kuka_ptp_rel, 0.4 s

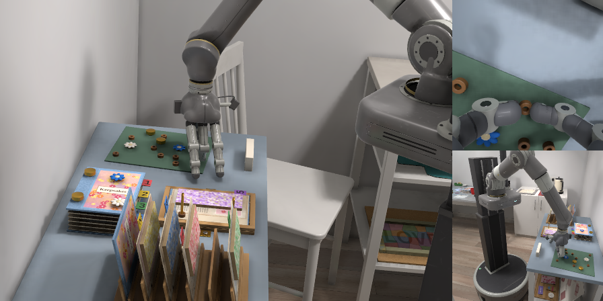R joints 7 57 25 98 -42 40 -118, 589 124 9, -5 5 -100, -79 61 7, 8, tips 0 -19 157, 30 114 165, 0 13 159, -30 114 165. Torso joints 830. Base. Camera -428 1441 866, 51 -73 -45, -79 -60 7

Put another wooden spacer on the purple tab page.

PTP_REL {A1 0.56, A2 -2.51, A3 1.04, A4 1.37, A5 0.37, A6 1.49, A7 -0.71}
GRIP(0.0)
SET_thumb({thumb_x 0.0, thumb_y 1.1, thumb_z 0.1})
SET_index({index_x 0.0, index_y -8.4, index_z 4.7})
SET_ring({ring_x 0.0, ring_y -8.1, ring_z 4.9})
